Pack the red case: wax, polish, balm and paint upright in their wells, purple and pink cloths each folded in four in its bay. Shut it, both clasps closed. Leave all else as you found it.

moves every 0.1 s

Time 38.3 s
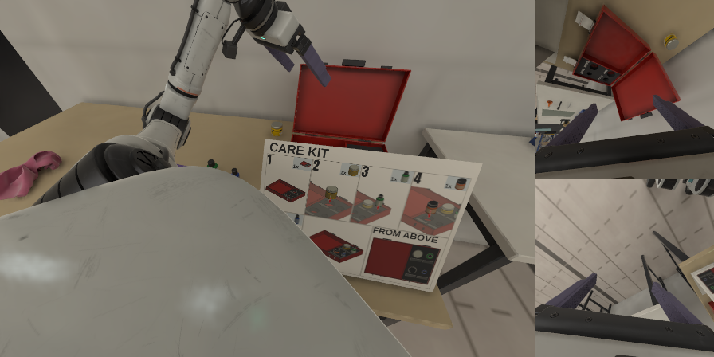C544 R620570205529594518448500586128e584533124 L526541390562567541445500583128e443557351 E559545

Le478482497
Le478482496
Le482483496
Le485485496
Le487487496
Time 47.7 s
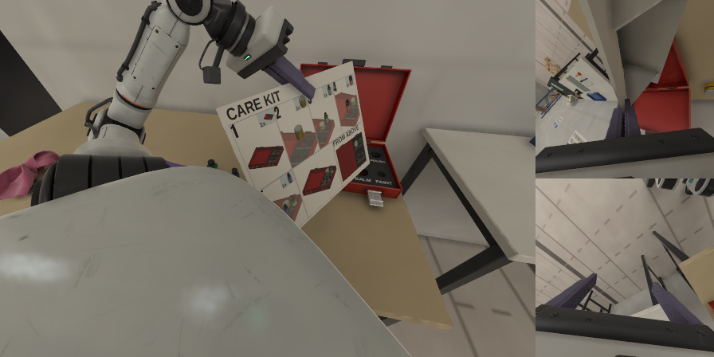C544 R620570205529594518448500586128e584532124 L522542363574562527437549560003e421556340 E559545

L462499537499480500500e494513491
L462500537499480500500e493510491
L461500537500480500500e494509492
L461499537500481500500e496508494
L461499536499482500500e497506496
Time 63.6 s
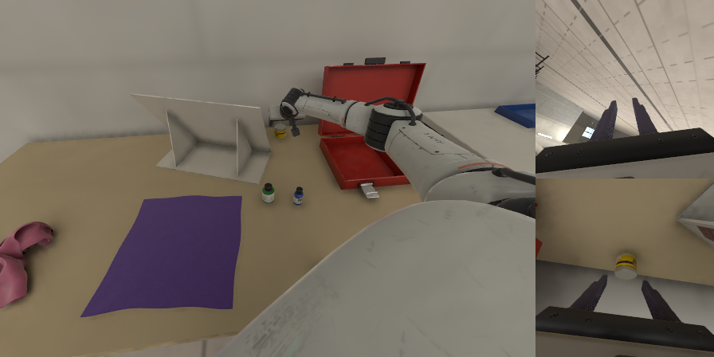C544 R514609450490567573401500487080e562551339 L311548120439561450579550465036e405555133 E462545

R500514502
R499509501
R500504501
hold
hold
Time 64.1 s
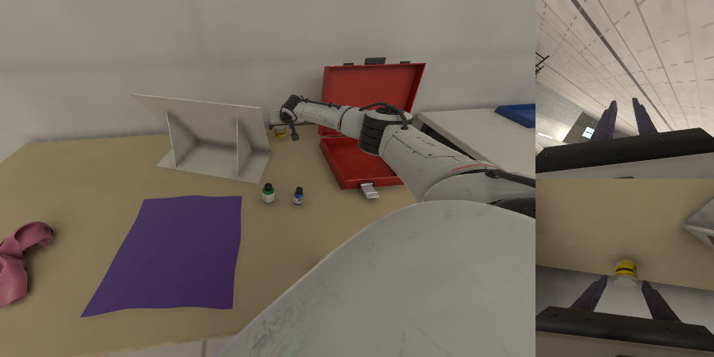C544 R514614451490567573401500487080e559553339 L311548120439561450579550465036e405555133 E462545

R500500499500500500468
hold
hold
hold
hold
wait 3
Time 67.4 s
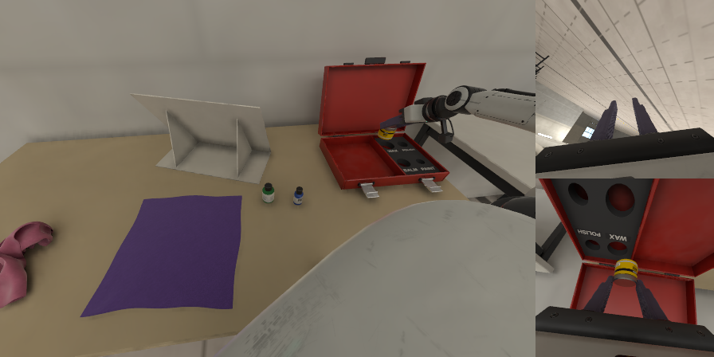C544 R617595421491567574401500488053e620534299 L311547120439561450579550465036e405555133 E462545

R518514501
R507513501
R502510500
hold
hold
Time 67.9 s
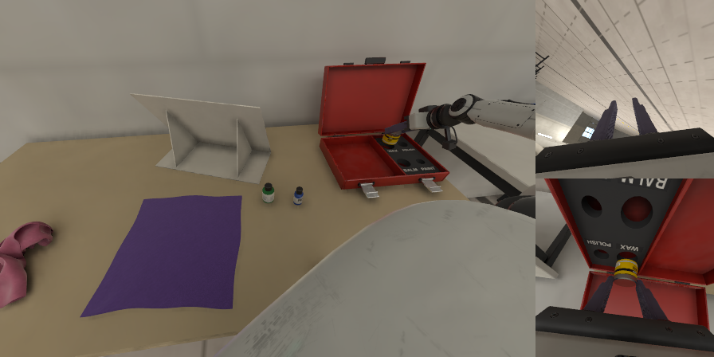C544 R624602422492567574401500489053e619536300 L311547120439561450579550465036e405555133 E462545

hold
hold
R500502500
R500504500
R500506501
R500508501
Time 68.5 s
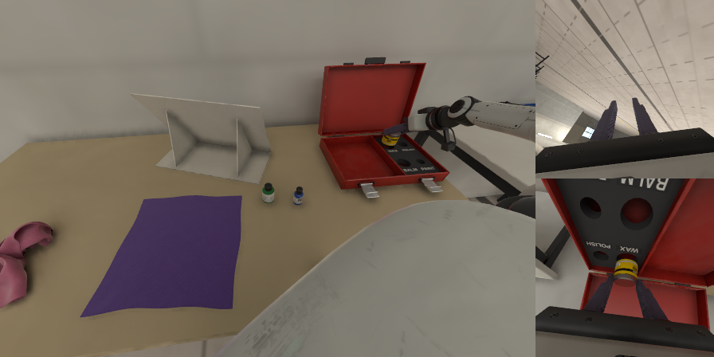C544 R624603422492567574401500489053e618536301 L311547120439561450579550465036e405555133 E462545

R501509500
R501509500
R500509500
R500510499
R500509499
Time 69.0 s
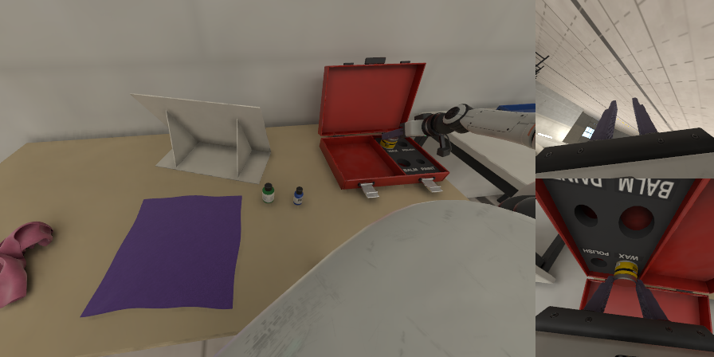C544 R624608422492567574401500489053e617537303 L311547120439561450579550465036e405555133 E462545

R500508500
R500507500
R500505500
R500502500
hold
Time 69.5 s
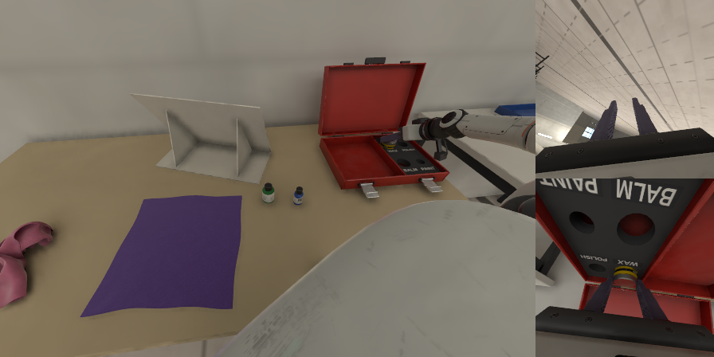C544 R625612422492567574401500489053e617538304 L311547120439561450579550465036e405555133 E462545

hold
R500501500500500500513
hold
hold
hold
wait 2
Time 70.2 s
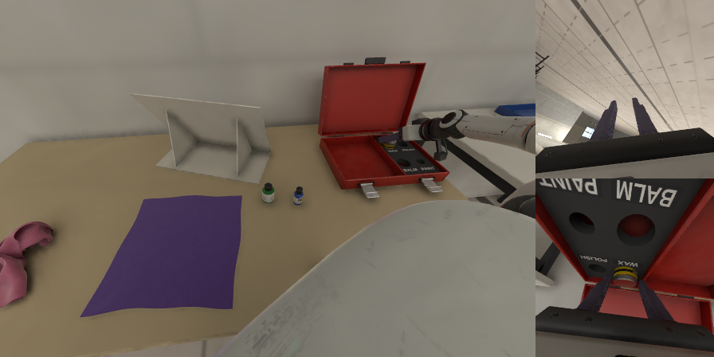C544 R625612422492567574401500489066e617538304 L311547120439561450579550465036e405555133 E462545

R500496499
R500490499
R496483496500499500484
R490476493499498500500
R479476487499496499500
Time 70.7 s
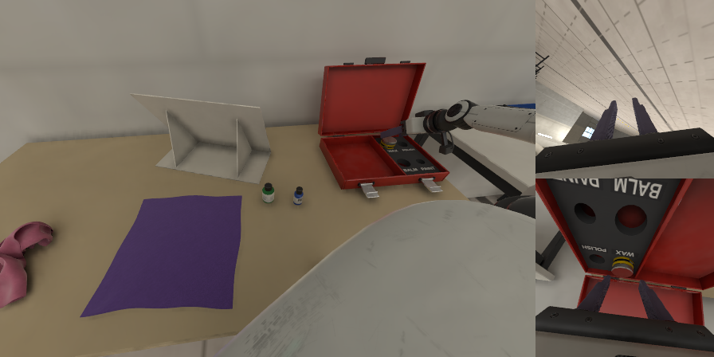C544 R621603420491568573401500487066e619536300 L311547120439561450579550465036e405555133 E462545

R465484481499492499500
R455491477499489499500
R449496474498487499500
R447498473497486499500
R446499472497486499500
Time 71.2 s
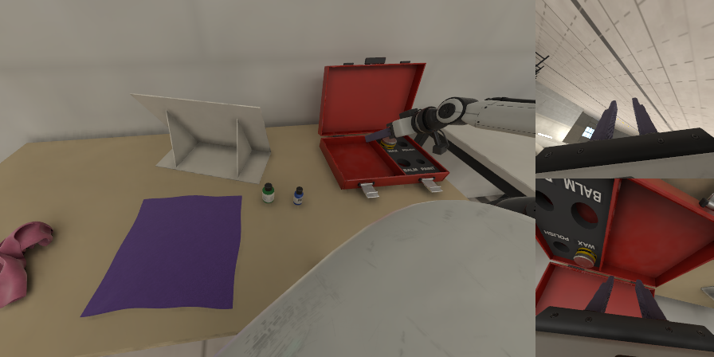C544 R595600406477570567406503466050e623529291 L311547120439561450579550465036e405555133 E462545

R446499472498487499500e503497491
R446499472498487499500
R446498472497486499500
R447499472497486499500
R447499472498487499500
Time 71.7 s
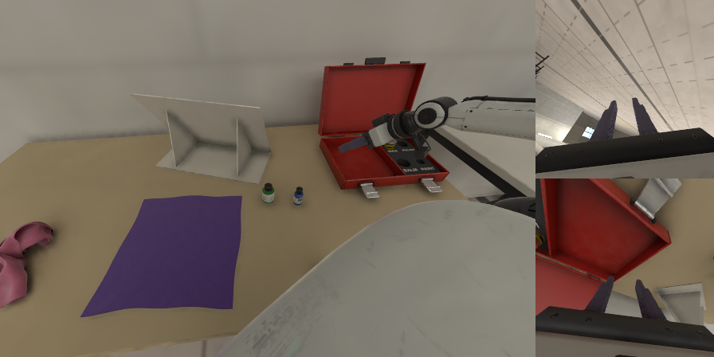C544 R566599390464574557418503443050e624527288 L311548120439561450579550465036e405555133 E462545

R447499471497487499500
R447499471497487499500
R447499472498486499500e496505512
R447498472498486499500e495508515
R447498471497487499500e493509519
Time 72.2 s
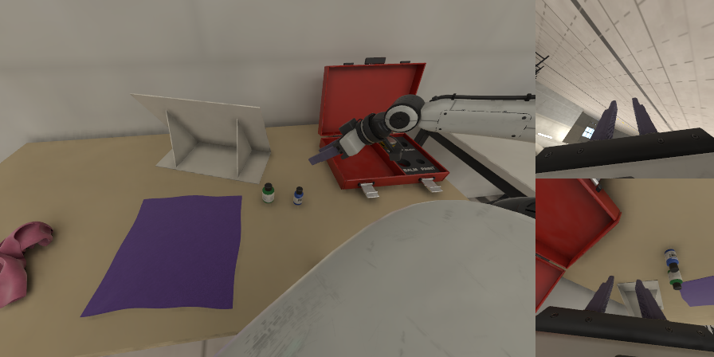C544 R536598374453577543435503424050e621528294 L311547120439561450579550465036e405555133 E462545

R448498471497487499500
R448498472498487499500
R449499472498487499500
R450500472498487498500
R456504475498489499500
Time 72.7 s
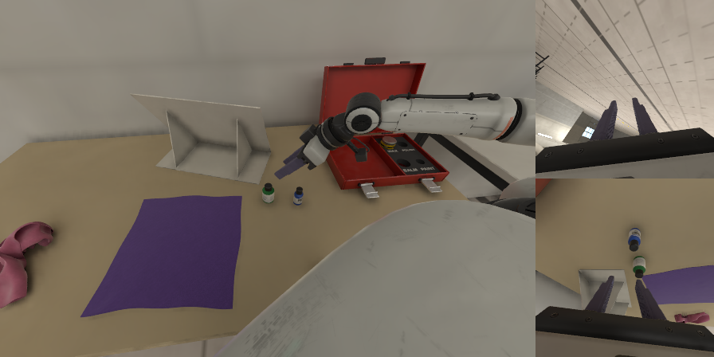C544 R508598358447580527455501411050e613534309 L311548120439561450579550465036e405555133 E462545

R466509481498491499500
R479513488499494500500
R491513495
R498509498
hold
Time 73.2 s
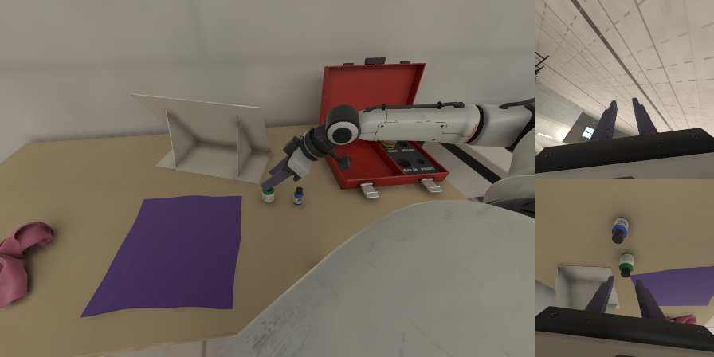C544 R500603354446581523462500408050e608538316 L311548120439561450579550465036e405555133 E462545

R500501500
hold
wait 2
R500503500
R500507501
R499513501
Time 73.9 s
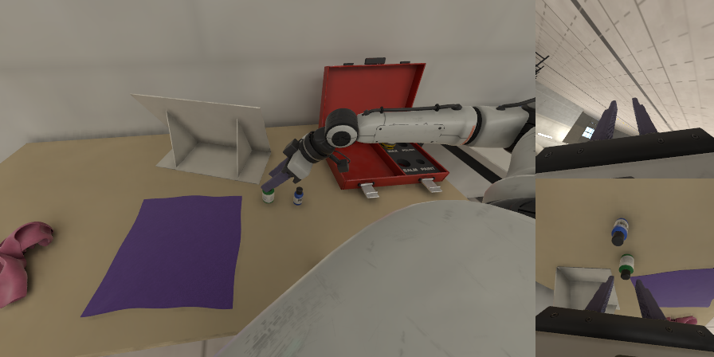C544 R500606354445581523462500408050e607538316 L311548120439561450579550465036e405555133 E462545

R499516501
R499514500
R499509500
hold
R500501500
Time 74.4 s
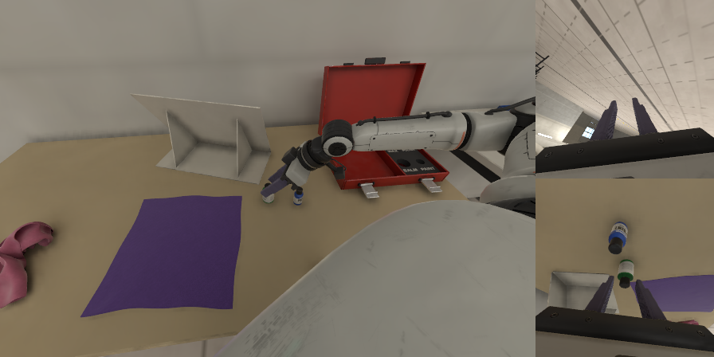C544 R500611354445581523462500408050e606539317 L311548120439561450579550465036e405555133 E462545

hold
R500500500500500500468
hold
hold
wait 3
R500500500500500499493
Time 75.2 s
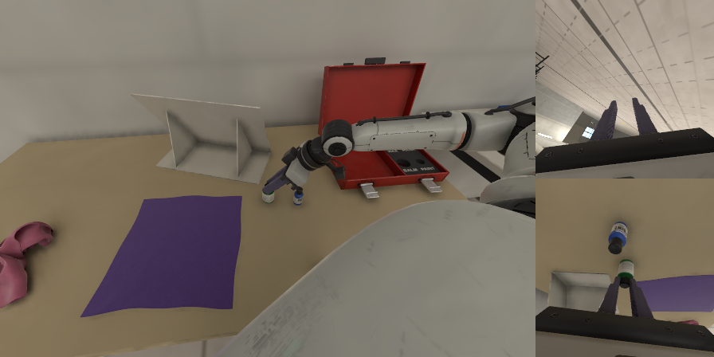C544 R500611354445581523462500408023e606539317 L311548120439561450579550465036e405555133 E462545

hold
R500500500500500500504
hold
hold
hold
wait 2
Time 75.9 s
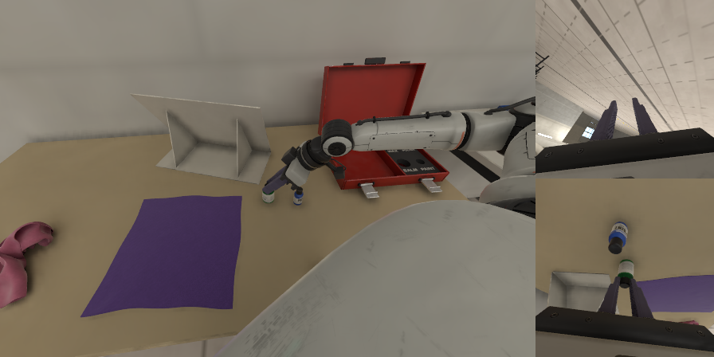C544 R500611354446581523462500408023e606539317 L311548120439561450579550465036e405555133 E462545

R500494500
R500486501
R503475502500501500500
R507469505500502500500
R518472512500505500500
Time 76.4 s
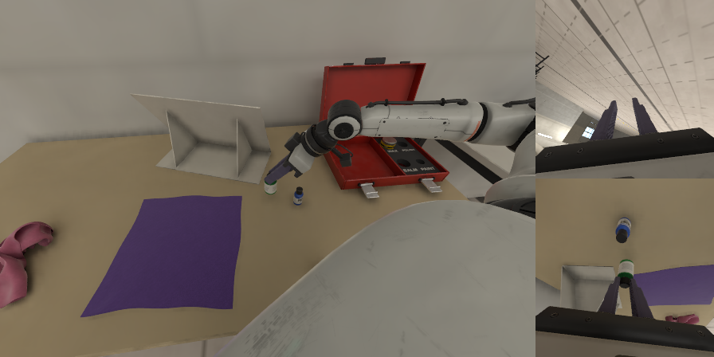C544 R502600356447581524459500409023e608537315 L311548120439561450579550465036e405555133 E462545

R530479520500509500500
R541486526500512501500
R548490529500514500500e519491474
R550493530500515500500
R551494530500516500500
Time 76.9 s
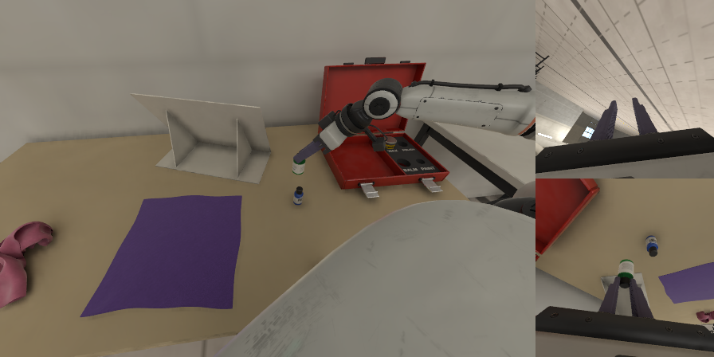C544 R527593371454581536438499422023e617531303 L311547120439561450579550465036e405555133 E462545

R552494528500516500500
R552494528500516499500
R552495528500517499500e508497484
R553495527500518500500
R554495527501519500500
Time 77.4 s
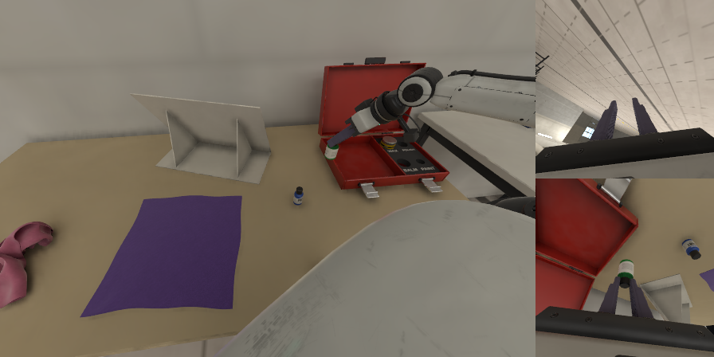C544 R556590386468581549416499446023e622528293 L311547120439561450579550465036e405555133 E462545

R554495526501519499500
R554495526500519499500
R555495525500520500500
R555495525500520500500e500503501
R555495524500519499500
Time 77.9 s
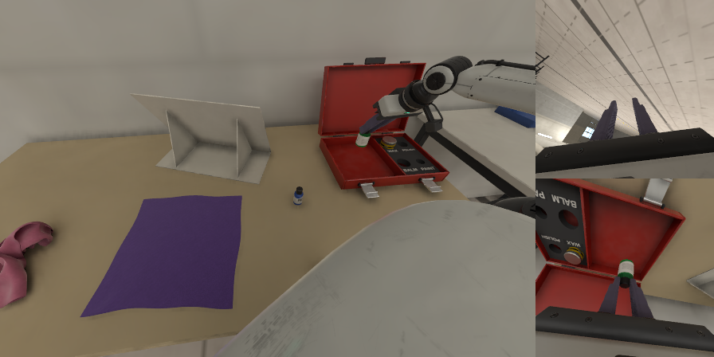C544 R587587401488581557402499481023e622527292 L311547120439561450579550465036e405555133 E462545

R554496524500518499500
R555497523501518499500
R555498523501519500500
R555500523501519500500
R554503523500519499500
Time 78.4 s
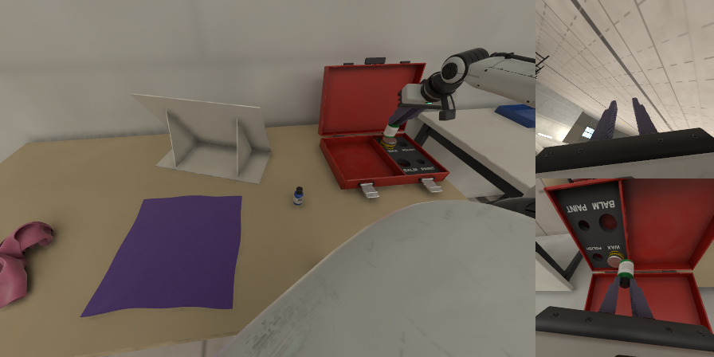C544 R618587414509581558401499516023e619529298 L311547120439561450579550465036e405555133 E462545

R553506523500519499500
R550512522501519499500
R544516519501519499500
R531519513501514499500
R518521508500509499500
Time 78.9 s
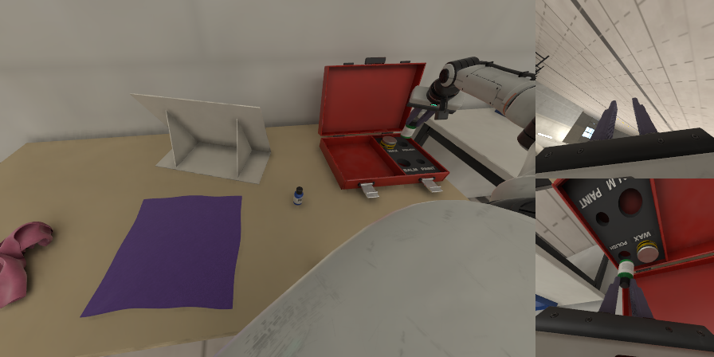C544 R640595423527581552411500546023e610535313 L311547120439561450579549465036e405555133 E462545

R508516504
R502511501
R500505500
hold
hold
R499501500
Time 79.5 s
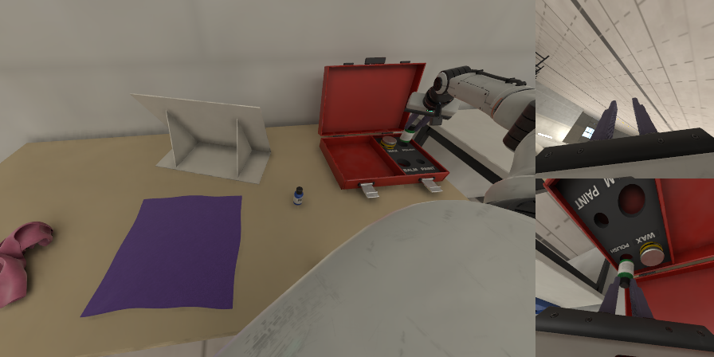C544 R642599424528581551412500548023e608537315 L311547120439561450579550465036e405555133 E462545

R500504500
R500507499
R500509499
R500509499
R500509500
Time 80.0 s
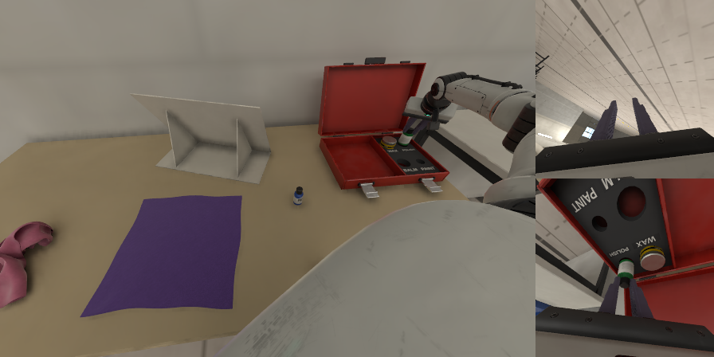C544 R642603423528581551412500548023e608538316 L311547120439561450579550465036e405555133 E462545

R500509500
R500510500
R500510500
R500509500
R500507500
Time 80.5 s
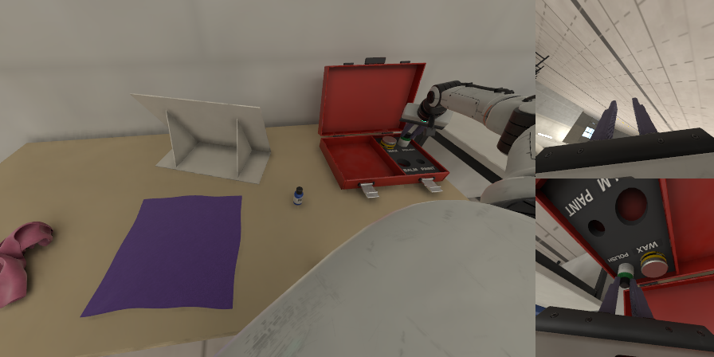C544 R642608423528581551412500548023e607539317 L311547120439561450579550465036e405555133 E462545

R500505500
hold
hold
R500501499500500500515
hold
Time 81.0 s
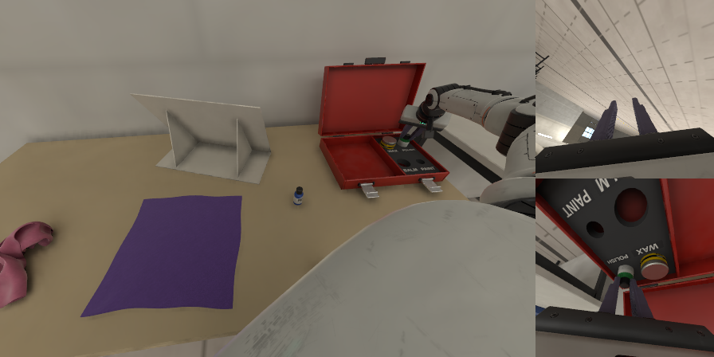C544 R642609423528581552412500548023e607539317 L311547120439561450579550465036e405555133 E462545

hold
hold
hold
hold
R499496500
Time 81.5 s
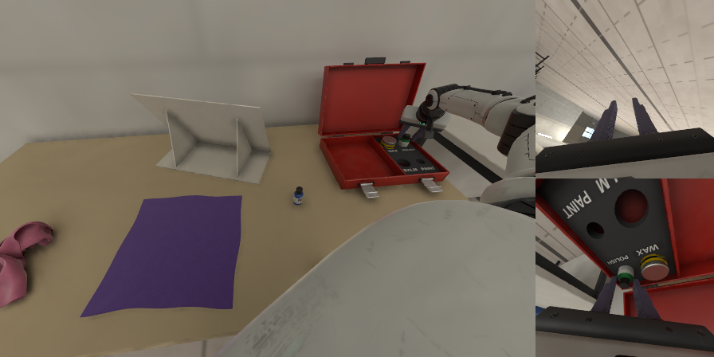C544 R642610423528581552412500548038e607539316 L311547120439561450579550465036e405555133 E462545

R498490499
R495484493498497500534
R488481485496492500500
R479484476493485500500
R470492467489476501500
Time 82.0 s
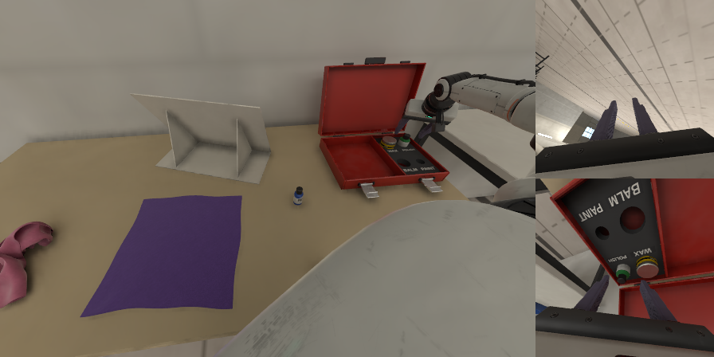C544 R636602417522584550407503536072e613533309 L311547120439561450579550465036e405555133 E462545

R464499461487471502500e516488475
R462502458487469502500e514493476
R461502457487468502500
R461502456488467503500
R461502456489467504500
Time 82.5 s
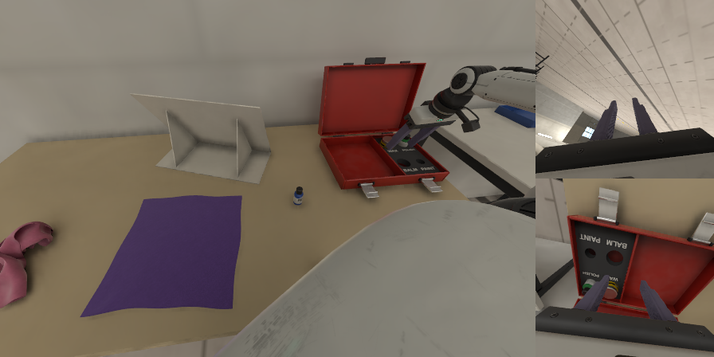C544 R616602394495594534403502478072e620528297 L311547120439561450579550465036e405555133 E462545

R462501456489467505500
R462501455490467506500
R462501455491467506500
R462500455491467507500
R462500454492467508500
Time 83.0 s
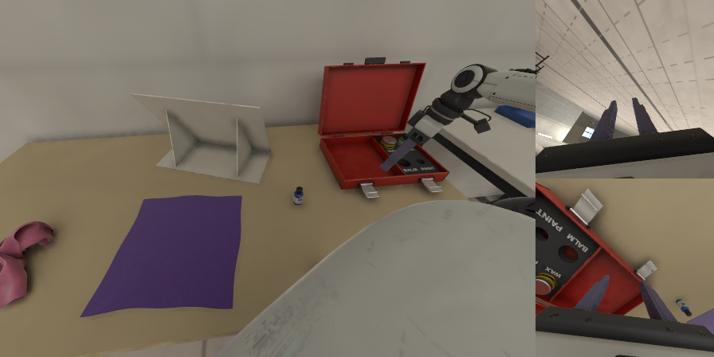C544 R595602369472596506434486426072e622527291 L311547120439561450579550465036e405555133 E462545

R463500454494467509500
R463499454494467510500
R463498454495468511500e501505499
R463498454496468512500e501506499
R463498453496468513500e500506502
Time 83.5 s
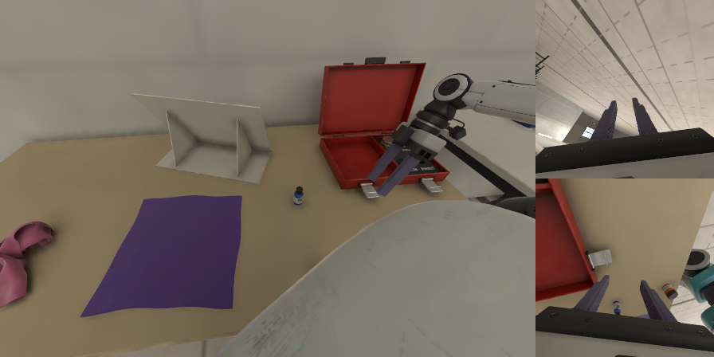C544 R577602346461590479487472405072e623528289 L311547120439561450579550465036e405555133 E462545

R463498453497469514500
R463498453498469515500
R464498452499469515500
R464498453499470515500
R463498453500471516500
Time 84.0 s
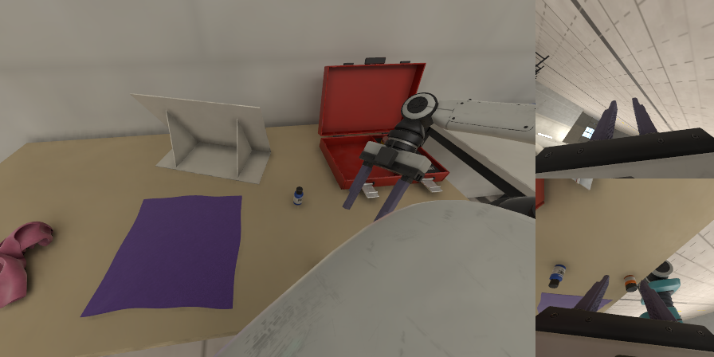C544 R554601317461576449556476421072e622530292 L311547120439561450579550465036e405555133 E462545

R464499453500471516500
R465499454500472516500
R469503460500476514500
R476510469501482511500
R485513480501489507500
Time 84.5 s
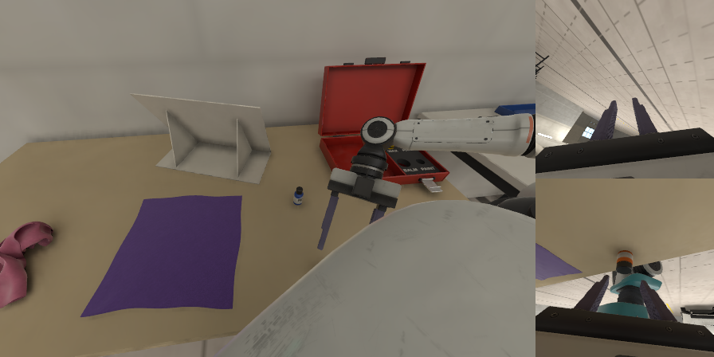C544 R537602294471568433591497458072e618533302 L311547120439561450579549465036e405555133 E462545

R494513492500495504500
R499510498
hold
hold
R500500501
hold
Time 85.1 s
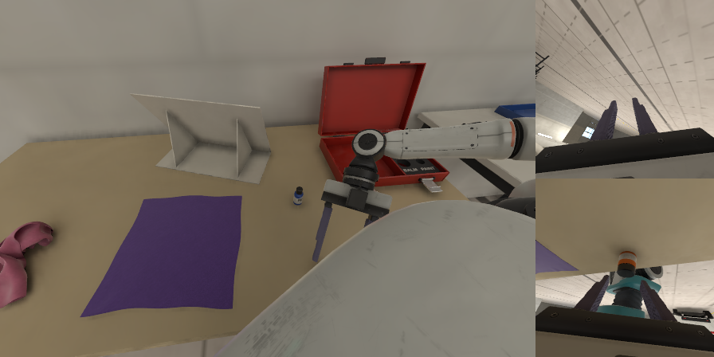C544 R535606292472567431592500462072e616534305 L311547120439561450579550465036e405555133 E462545

hold
hold
R500504500
R500508499
R499512498
R499515498
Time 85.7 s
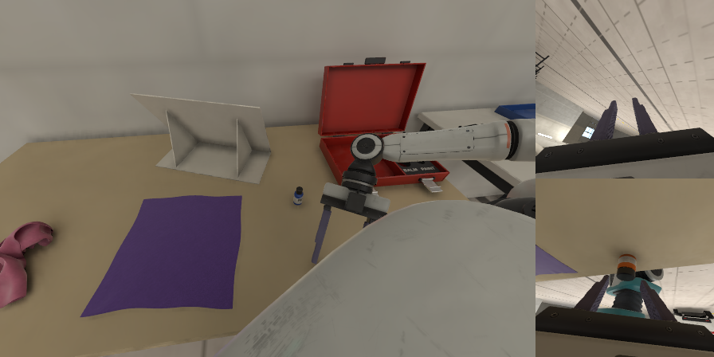C544 R535609291471567431592500462072e616535306 L311547120439561450579550465036e405555133 E462545

R500513499
R500509499
R500505500
hold
hold
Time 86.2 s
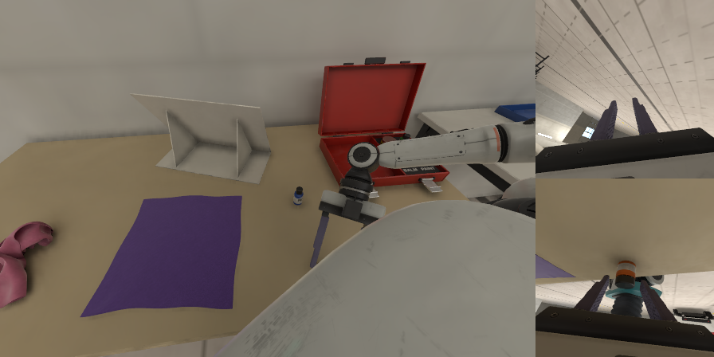C544 R535614291471567431592500462072e615535307 L311547120439561450579550465036e405555133 E462545

R500499500500500500468
hold
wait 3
R500500500500500500493
hold
hold
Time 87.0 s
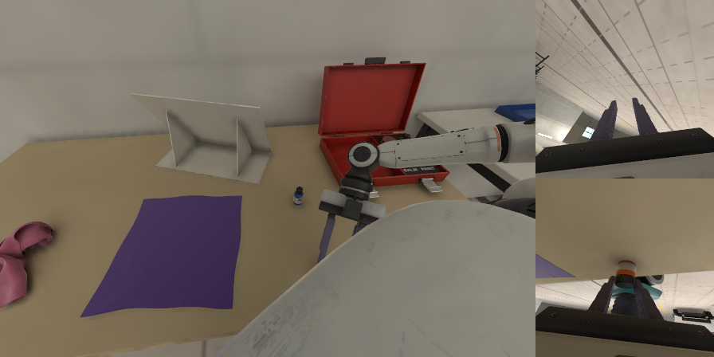C544 R535614291471567431592500462044e615535307 L311547120439561450579550465036e405555133 E462545

R500494500
R500485500
R502475503500502500500
R505470507500506500500e513497479
R513474517500514500500
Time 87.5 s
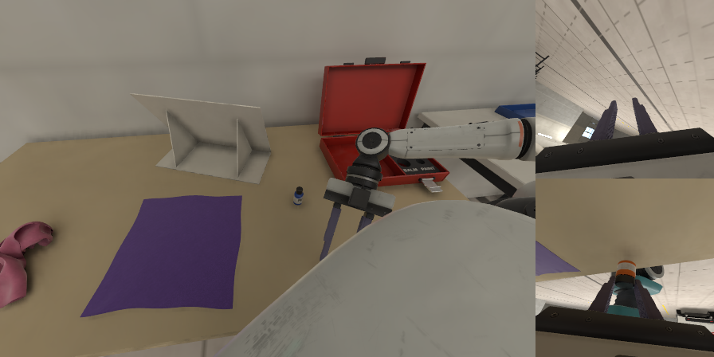C544 R536604293468567433591500458044e618533301 L311547120439561450579549465036e405555133 E462545

R522482528499522500500
R530489537499528500500
R534494543500531500500
R536496546500532500500e509495462
R538496547500531500500e506498469
